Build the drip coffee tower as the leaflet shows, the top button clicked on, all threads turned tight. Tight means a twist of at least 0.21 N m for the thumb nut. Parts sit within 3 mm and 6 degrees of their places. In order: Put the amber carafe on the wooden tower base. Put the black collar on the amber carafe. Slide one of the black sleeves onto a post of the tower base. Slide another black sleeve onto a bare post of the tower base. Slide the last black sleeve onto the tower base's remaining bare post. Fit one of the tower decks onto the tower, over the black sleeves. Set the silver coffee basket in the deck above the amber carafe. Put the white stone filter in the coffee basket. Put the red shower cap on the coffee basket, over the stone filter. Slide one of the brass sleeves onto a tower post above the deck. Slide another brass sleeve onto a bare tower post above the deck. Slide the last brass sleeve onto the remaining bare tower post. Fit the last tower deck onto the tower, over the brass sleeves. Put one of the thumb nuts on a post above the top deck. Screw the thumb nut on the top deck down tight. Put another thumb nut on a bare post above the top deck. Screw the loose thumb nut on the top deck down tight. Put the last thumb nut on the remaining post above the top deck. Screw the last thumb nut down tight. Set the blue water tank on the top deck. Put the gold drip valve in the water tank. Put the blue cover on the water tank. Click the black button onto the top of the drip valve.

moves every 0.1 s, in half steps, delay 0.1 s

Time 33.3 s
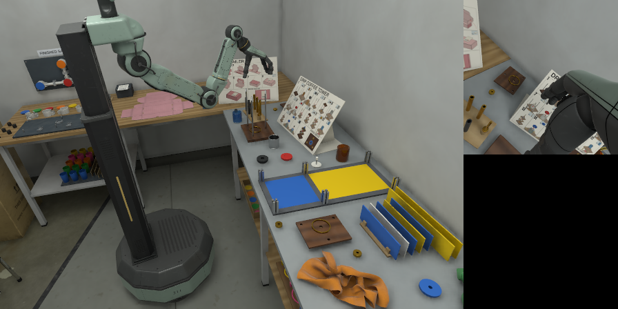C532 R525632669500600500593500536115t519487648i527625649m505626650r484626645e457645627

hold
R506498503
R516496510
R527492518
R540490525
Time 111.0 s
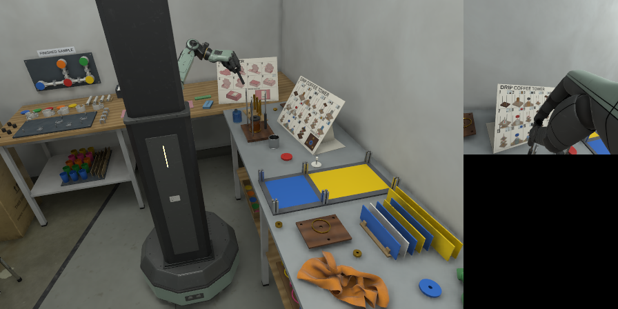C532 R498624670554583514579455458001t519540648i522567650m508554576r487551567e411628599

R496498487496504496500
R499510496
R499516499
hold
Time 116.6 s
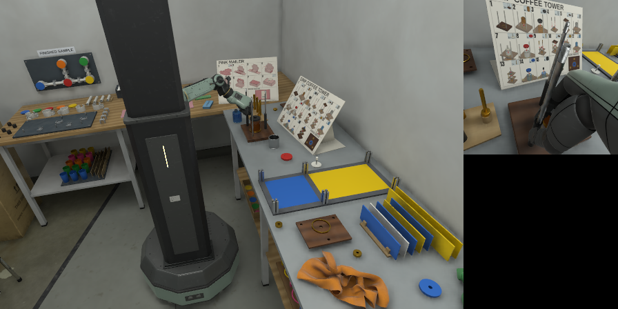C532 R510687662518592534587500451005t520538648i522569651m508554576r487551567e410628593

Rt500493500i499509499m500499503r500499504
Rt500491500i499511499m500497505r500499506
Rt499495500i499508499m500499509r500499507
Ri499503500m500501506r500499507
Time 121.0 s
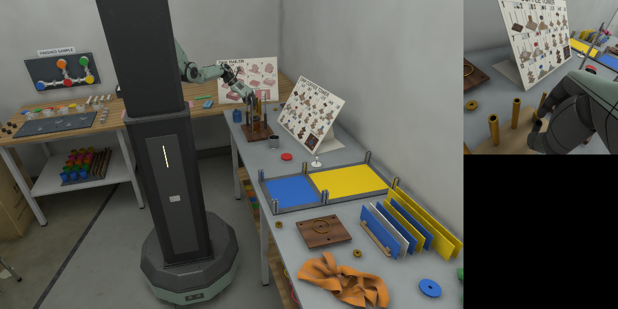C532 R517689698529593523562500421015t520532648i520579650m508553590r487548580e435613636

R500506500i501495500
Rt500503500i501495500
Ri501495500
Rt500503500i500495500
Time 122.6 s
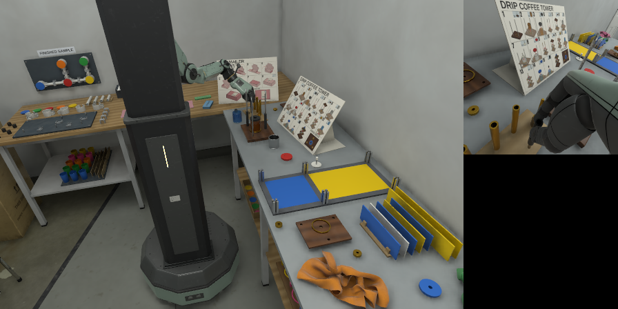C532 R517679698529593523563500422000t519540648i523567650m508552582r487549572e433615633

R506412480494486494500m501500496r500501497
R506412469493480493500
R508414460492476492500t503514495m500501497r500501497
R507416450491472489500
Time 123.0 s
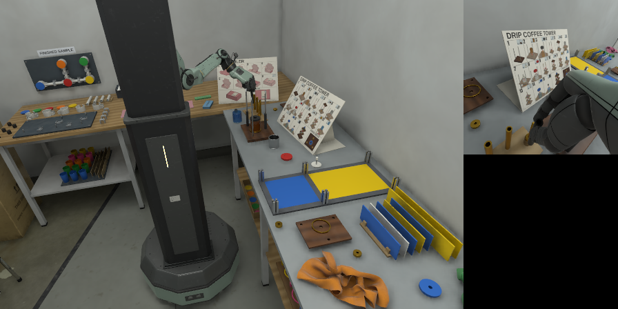C532 R518660692530592523573493432001t519540648i523567650m508552578r487550569e429620624

R504416445493470487500
R503418438493468487500t503514496m500501499r500502499
R500422429491466486500
R496428425491464486500
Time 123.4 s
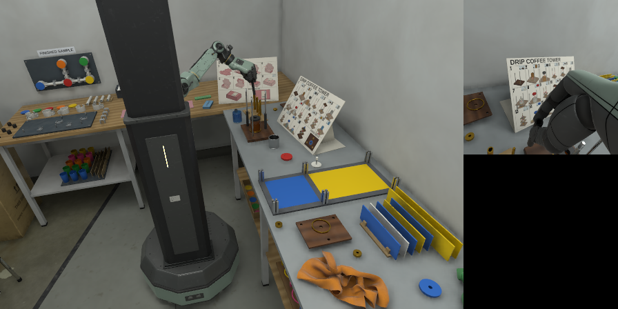C532 R519642678532591526586483452001t520540648i523567650m508554576r487552567e423625610

R490432422493466484500
R486436418496466484500
R483440415496466484500
R481448414496466484500
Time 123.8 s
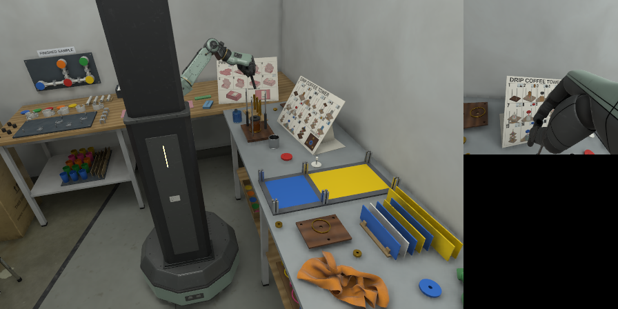C532 R516628661535589531593471477002t520540648i523567650m508554576r487552567e412628594

R476456417499468484500
R474464421500472486500
R473474431499476487500
R474482438499478490500
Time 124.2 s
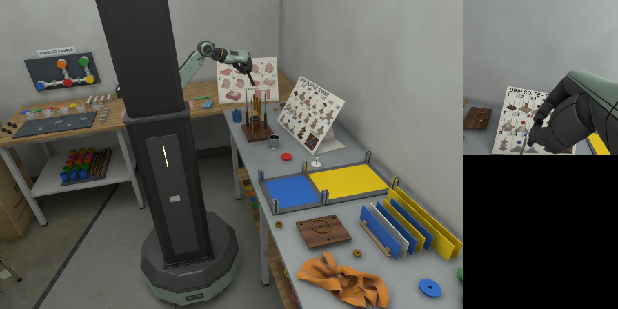C532 R511619644536585538592462499002t520540648i523567650m508554576r487552567e397628585

R476488442500478492500
R476502448500480492500
R476516451500482492500
R479522459501486493500
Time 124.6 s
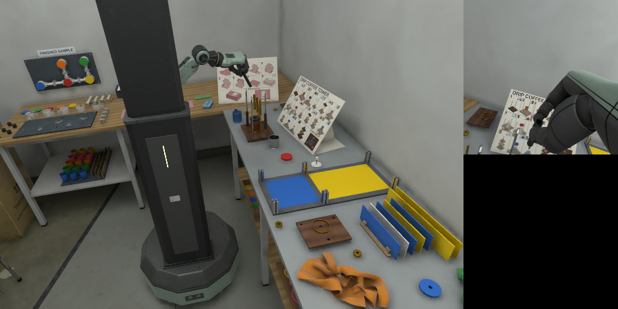C532 R505619632535583543589456513002t520540648i523567650m508554576r487552567e384626586

R484528473501492496500t504515496
R493530487500496497500
R499526496
R500514500
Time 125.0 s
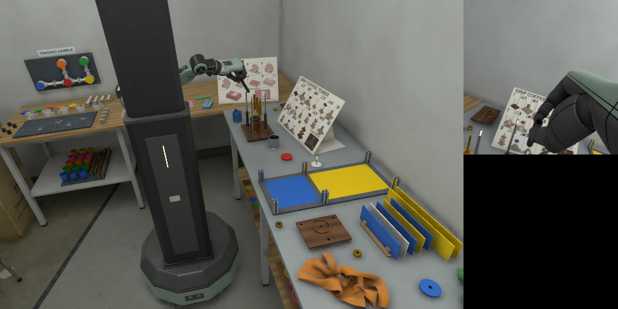C532 R503625628536582545587453516002t521540648i523567651m508554576r487552567e378624588

hold
R500500500
hold
hold
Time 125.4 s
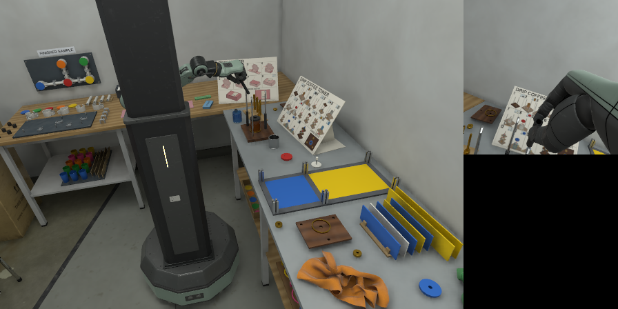C532 R503625628536582545587453516002t521540648i523567651m508554576r487552567e377624588

R500504500500500497500
R499510499499500493500
R501516499
R504520501500500497500
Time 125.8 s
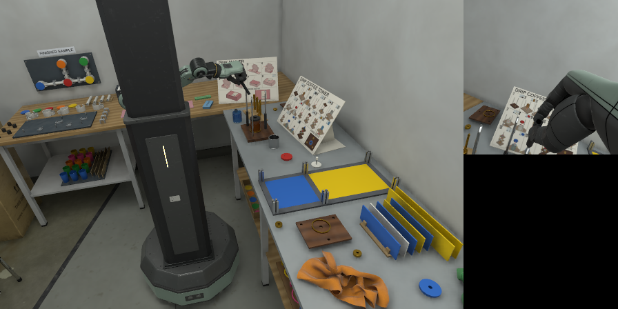C532 R503627628538581544585451517002t521540648i523567651m508554576r487552567e375623588

R508518503
R508512503
R510506501499500501500
R508504500499500504500
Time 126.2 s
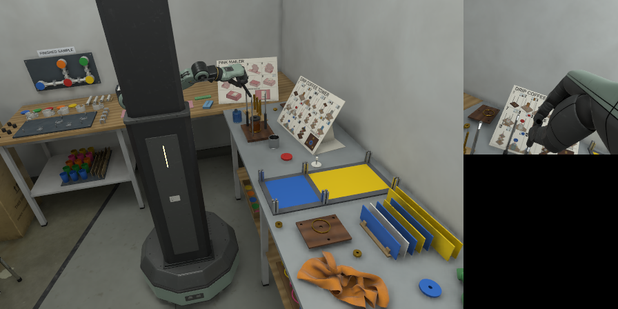C532 R505630629538581544585451517002t521540648i523567651m508554576r487552567e376624588

R510500501499500510500
R514498503497500514500
R520496506496500521500
R525494506494500528500
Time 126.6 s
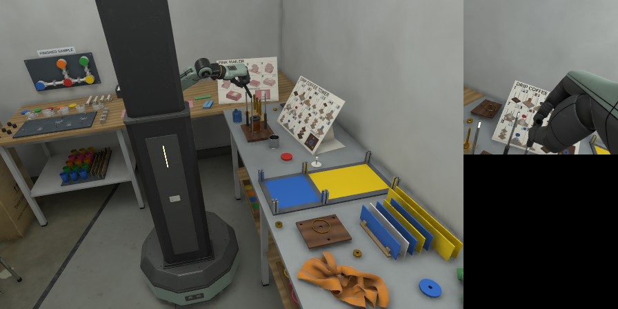C532 R508630629529586543590460518002t521540648i523567651m508554576r487552567e385626588

R527494504493500530500
R525498503494500528500
R525502506494500528500
R525502506493500530500
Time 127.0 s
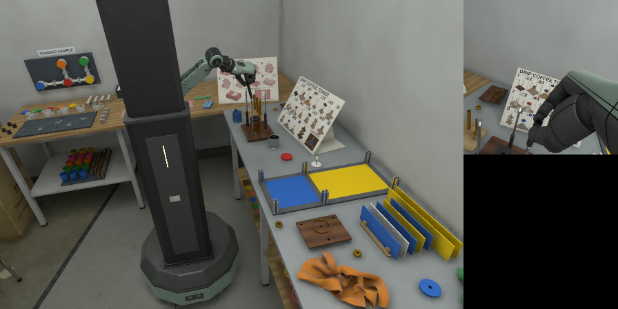C532 R513631630510592539597482519002t521540648i523567651m508554576r487552567e405628590

R524502504494500525500
R517502503496500518500
R508500503499500510500
hold
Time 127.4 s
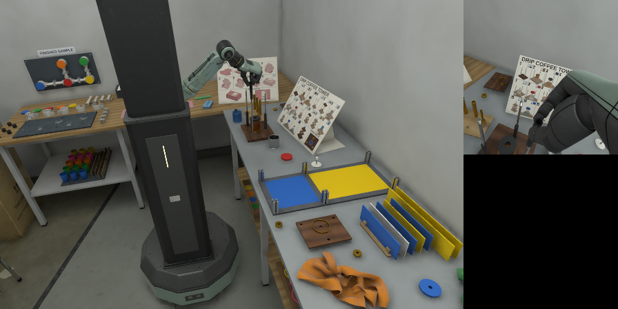C532 R516631631496593536598497519002t521540648i523567651m508554576r487552567e418628591

hold
hold
R501514499
R501532499
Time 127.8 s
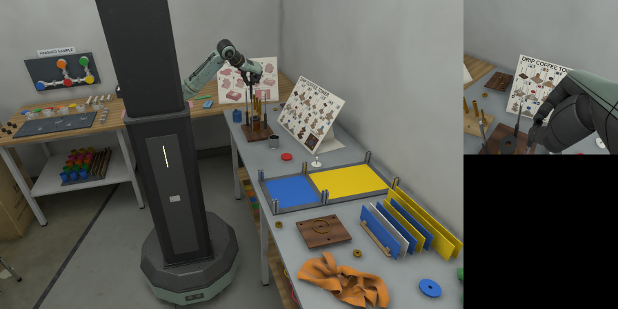C532 R516632631496593536598497519002t521540648i523567651m508554576r487552567e417628591

R500554500
R497572500
R497582500
R500588500
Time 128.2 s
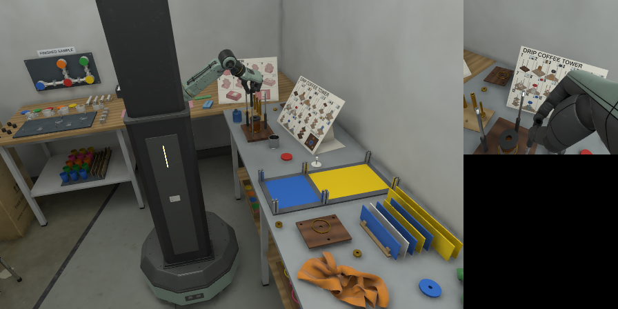C532 R516646631496593536598497519002t522540648i523567651m508554576r487552567e410628590

R500592500
R500592500
R499590499
R499588499
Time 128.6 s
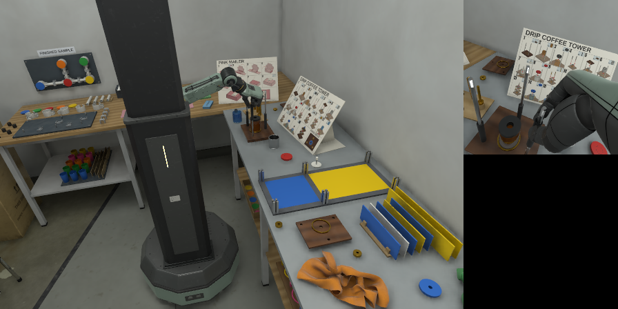C532 R516667631496593537598497519002t521540648i523567651m508554576r487552567e405628590

R500582500
R500574500
R500556500
R497538500
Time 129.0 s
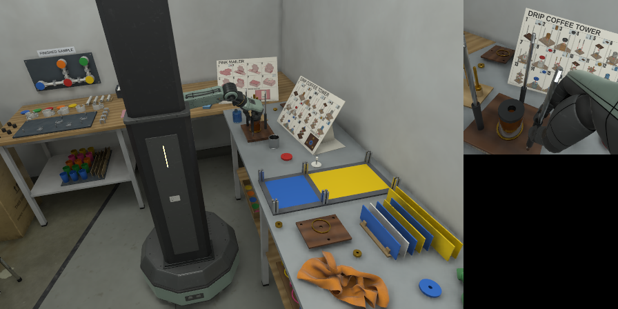C532 R516682631496593537598497519002t521540648i523567651m508554576r487552567e404628590

R497524500
R500516500
R500508500t501514496
hold
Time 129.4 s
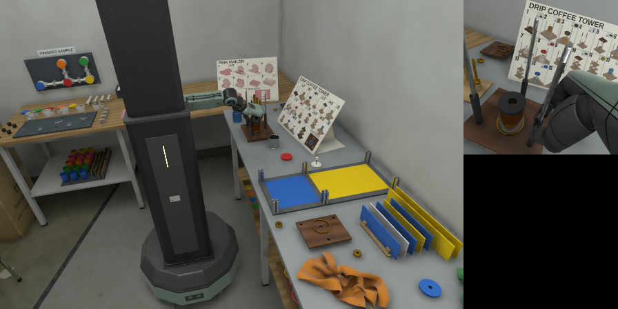C532 R516686631496593537598497519002t521540648i523567651m508554576r487552567e404628590

hold
Rt501507498i500492497
Rt501500500i500500501
Ri500501500
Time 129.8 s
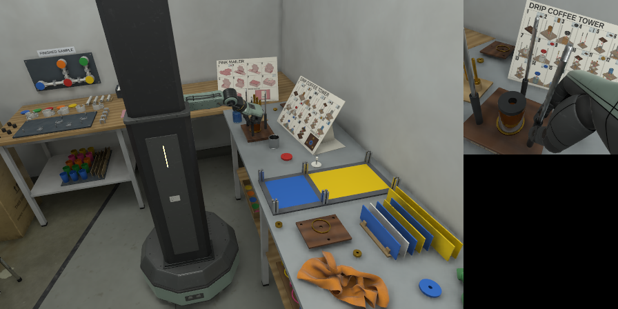C532 R516686631496593537598497519003t521540649i522568651m508554576r487552567e404628590

Rt501499500
Rt500499500i500500499
Rt500499500i500501500
Rt500495500i500505500m500500501r500500501
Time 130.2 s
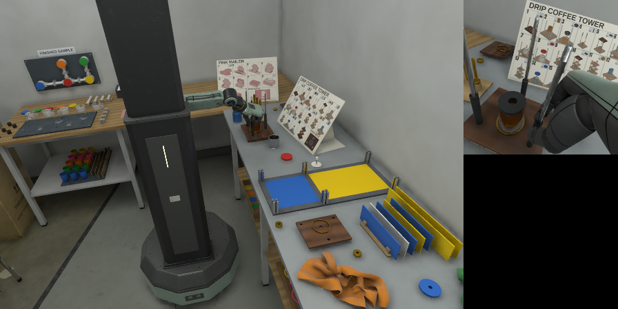C532 R516686631496593536598497519005t521538649i523570651m508554576r487552567e404628590

Rt499492500i498512499m500501504r500498505
Ri498510499m500498508r500499506
Rt499497500i498506500m500499505r500499506
Rt499501500i499501500m500499507r500499506
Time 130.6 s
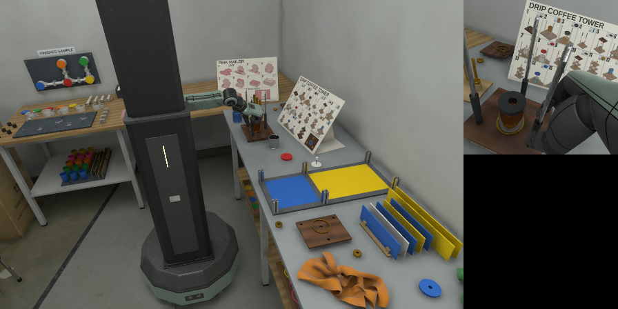C532 R516686631496593536598497519017t520531649i521580650m508553583r487551573e404628590

Rm500500506r500498505
Rm500499505r500498505
R500498500m500500503
R500490497
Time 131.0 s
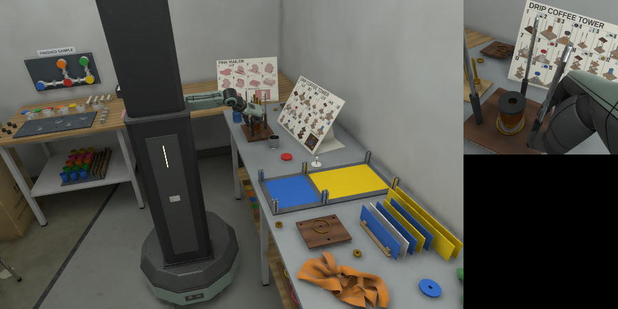C532 R516686631496593537598497519015t520532649i520580650m508552588r487548579e404628590

R501474493
R501458490
R500444489
R500426489
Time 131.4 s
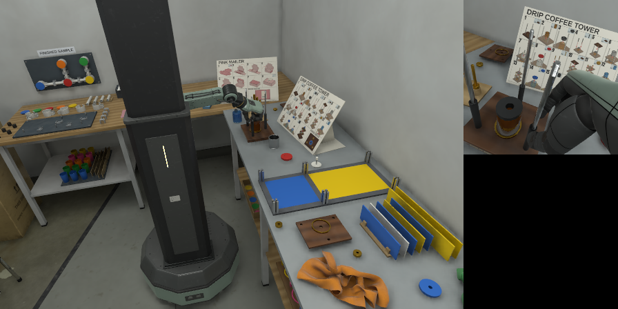C532 R516678629497593536598496519015t520532649i520580650m508553589r487548580e404628590

R500410494
R501400499
R501396501
R501398501
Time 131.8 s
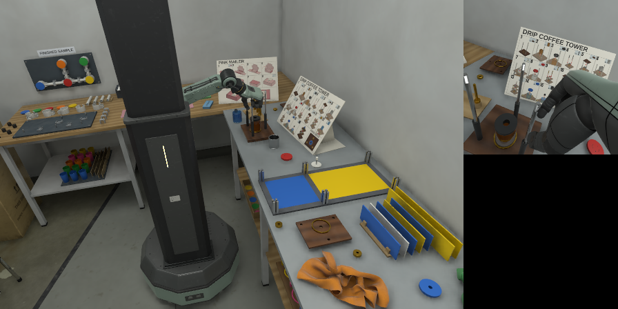C532 R516657628497593536598496518015t520532649i520580650m508553589r487548580e406628590

R501406501
R501424501
R501446501
R500468500
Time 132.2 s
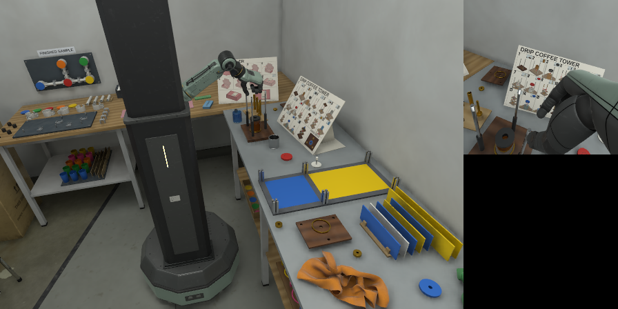C532 R516640628497593536598496518015t520532649i520580650m508553589r487548580e413628591

hold
hold
hold
B503500500
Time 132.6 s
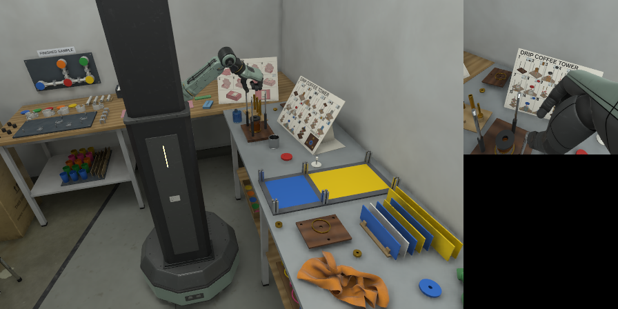C532 R516638628496593536598496519015t520532649i520580650m508553589r487548580e414628591

B510500500
B520500500
R499500507 B530500500
B540500499
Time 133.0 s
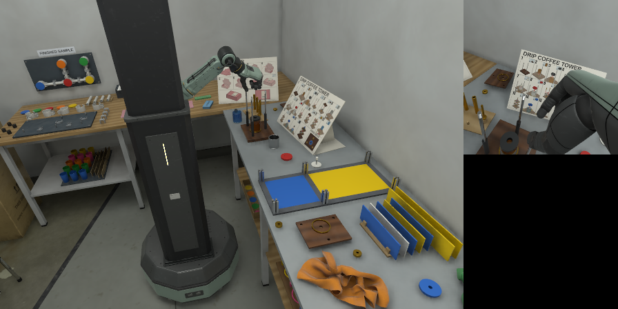C532 R515638635496593537598497519015t520532649i520580650m508553589r487548580e412628599

B547500499
B553500499
B556500499
B558500499
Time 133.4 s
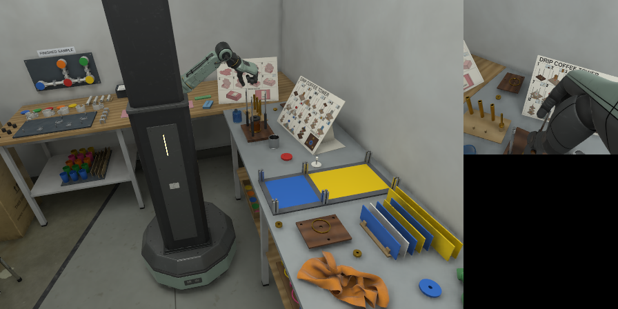C532 R511638658496593537598497519015t520532649i520580650m508553589r487548580e409628621

B558500500
B556500500
B552500500
B545500500
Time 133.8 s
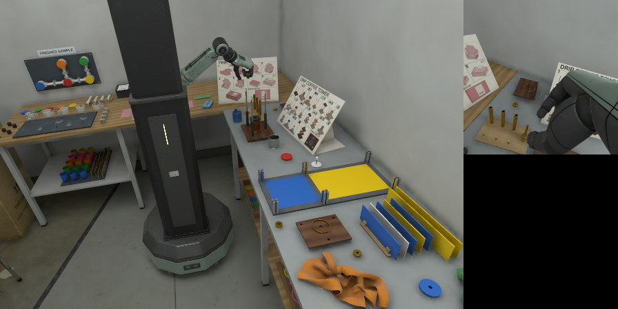C532 R506638683496593536598497519015t520532649i520580650m508553589r487548580e404628645

B537500500
B528500500
B518500500
B508500500
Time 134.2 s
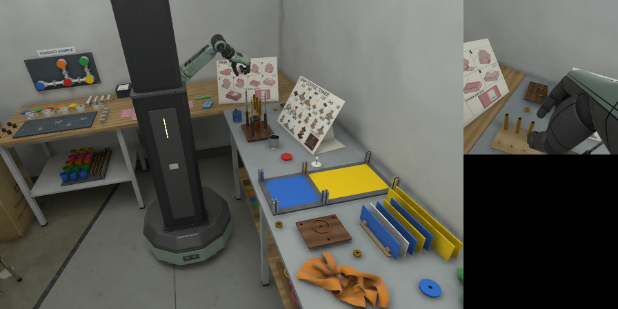C532 R504638696496593536598497519015t520532649i520580650m508553589r487548580e402628658

hold
hold
hold
hold
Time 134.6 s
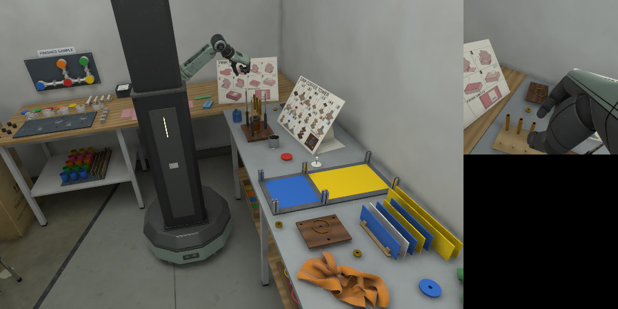C532 R504638695496593537598497518015t520532649i520580650m508553589r487548580e402628658

hold
Ri500501500m500500501
Rt500491502i500512503m499501512
Rt499475502i501526502m498511535
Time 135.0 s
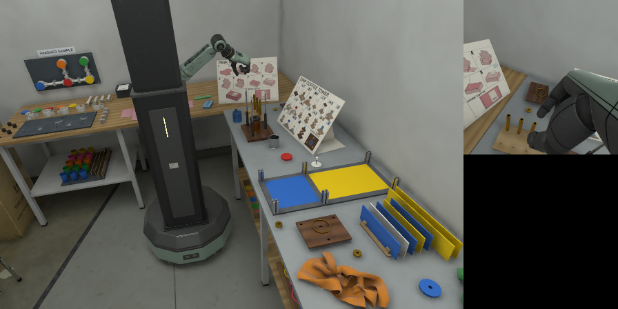C532 R504638695496593536598497519018t519531649i520584651m508552592r487548580e402628658

Rt500462500i505535500m497544554
Rt500464497i509531497m499566546
Ri508520496m502552524
Ri506508498m503531504
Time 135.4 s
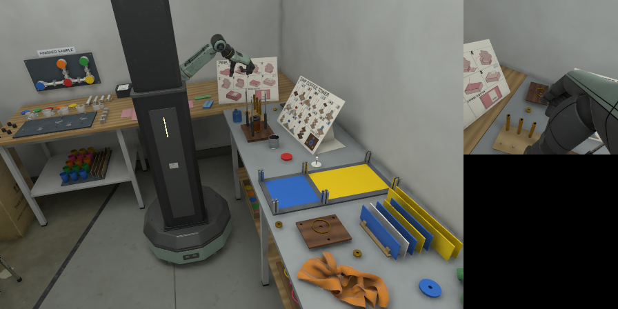C532 R504638695496593536598497519108t519490648i528622650m506612650r487548580e402628658

Rm502514499
Ri501503499
hold
hold
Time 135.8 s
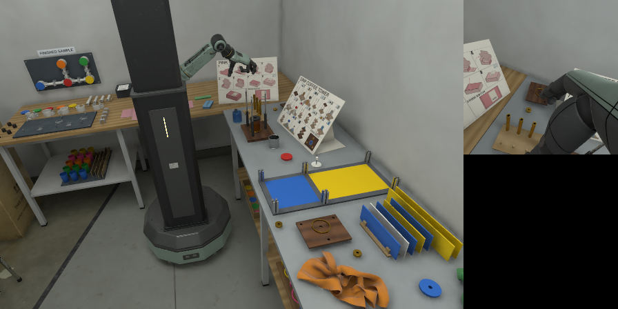C532 R504638695496593537598497519115t519487647i531624650m508625649r487548580e402628658

hold
hold
hold
hold
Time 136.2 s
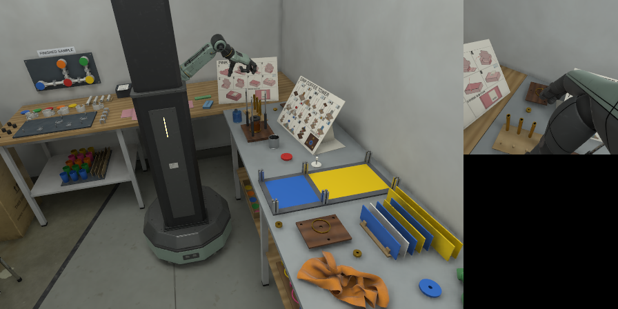C532 R504638695496593537598497519115t519487647i530623650m508625649r487548580e402628658

R514496506499498499500t500506501i500499500m500497500
R534490511496498499500t500510501i500495500m500494500
R558484518493496499500t500512501i500493500m500491501
R576480525492494497500t500511500i501494498m500489500
